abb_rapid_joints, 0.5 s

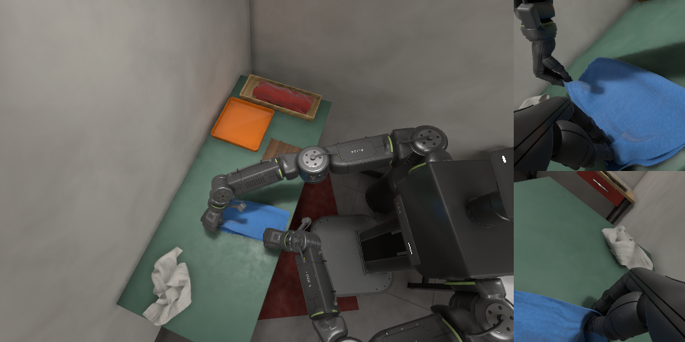R joints 77 4 -87 17 112 -55 -49, 670 -83 838, -6 -1 -100, 62 79 -4, 0, tips 13 33 105, 19 41 105, 7 41 107, -10 38 102, -23 40 92. L joints 84 20 -108 104 42 -60 81, 473 -31 832, 0 0 -100, -93 37 0, 0, tips 15 -33 106, 17 -44 106, 7 -42 107, -11 -38 102, -23 -40 92. Torso joints 676. Base. Camera 533 107 1783, -2 -39 -92, -100 6 -1
T_ROB_R: MoveAbsJ [76.5,3.8,-86.7,16.7,111.6,-55.3,-49.0], vmax, fine, tool0;
T_ROB_R: g_MoveTo 0.0;
T_ROB_R: Set_thumb [13.3,32.6,105.5];
T_ROB_R: Set_index [19.1,40.9,105.1];
T_ROB_R: Set_middle [6.7,41.0,106.9];
T_ROB_R: Set_ring [-10.4,38.1,101.7];
T_ROB_R: Set_little [-22.9,40.1,92.0];
T_ROB_L: MoveAbsJ [83.6,20.2,-108.3,103.8,41.6,-60.0,80.7], vmax, fine, tool0;
T_ROB_L: g_MoveTo 0.0;
T_ROB_L: Set_thumb [14.7,-33.1,105.7];
T_ROB_L: Set_index [16.7,-44.0,105.8];
T_ROB_L: Set_middle [6.9,-41.8,106.8];
T_ROB_L: Set_ring [-10.5,-37.7,102.4];
T_ROB_L: Set_little [-22.8,-39.7,91.7];
Set_torso [675.7];
Set_base [0.0,0.0,0.0];

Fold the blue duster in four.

T_ROB_R: MoveAbsJ [76.0,4.6,-84.7,17.8,108.5,-54.8,-48.2], vmax, fine, tool0;
T_ROB_R: Set_thumb [14.9,57.0,95.3];
T_ROB_R: Set_index [15.9,28.2,99.3];
T_ROB_R: Set_middle [4.2,33.3,102.3];
T_ROB_R: Set_ring [-10.3,38.5,101.7];
T_ROB_L: MoveAbsJ [83.3,20.0,-108.5,103.5,41.3,-59.9,80.8], vmax, fine, tool0;
T_ROB_L: g_MoveTo 0.3;
T_ROB_L: Set_thumb [15.3,-59.0,94.0];
T_ROB_L: Set_index [16.4,-30.2,99.8];
T_ROB_L: Set_middle [4.0,-32.6,101.2];
T_ROB_L: Set_ring [-10.5,-37.6,102.4];
T_ROB_L: Set_little [-22.7,-39.7,91.7];
Set_torso [678.4];
Set_base [0.0,-0.2,0.0];
